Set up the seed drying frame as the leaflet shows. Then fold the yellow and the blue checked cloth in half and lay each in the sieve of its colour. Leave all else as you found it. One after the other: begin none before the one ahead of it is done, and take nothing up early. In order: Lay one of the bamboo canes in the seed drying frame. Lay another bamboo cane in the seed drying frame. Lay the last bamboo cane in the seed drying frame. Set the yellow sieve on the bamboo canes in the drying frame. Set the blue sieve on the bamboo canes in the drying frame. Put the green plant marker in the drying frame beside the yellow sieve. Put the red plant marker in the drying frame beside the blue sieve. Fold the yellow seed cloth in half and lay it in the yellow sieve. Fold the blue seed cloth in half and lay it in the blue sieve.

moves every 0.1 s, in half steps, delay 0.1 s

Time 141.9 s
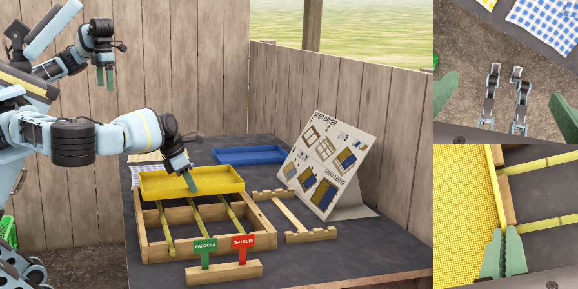C516 R482624563540591512523502403003e419568491 L395567671500600500549500413110e350547723

R502532504
R500524500504500498500
R495514493
R491506486500500500500
R492504485496500502500
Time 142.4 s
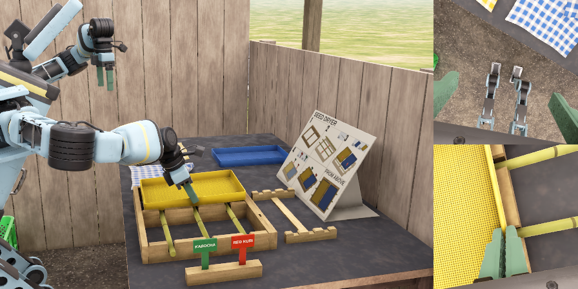C516 R482633564541589518522509403003e418570490 L395567671500600500549500413110e350547723

R496508486492502503500
R499512489487502505500
R501514490486502504500
R504512490
R502510489494502500520
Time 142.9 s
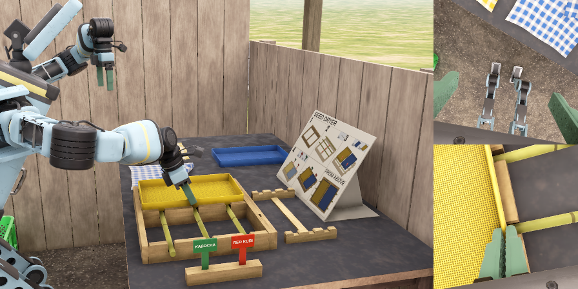C516 R481634563539591513522505403003e420570491 L395567671500600500549500413110e350547723

hold
hold
hold
hold
hold
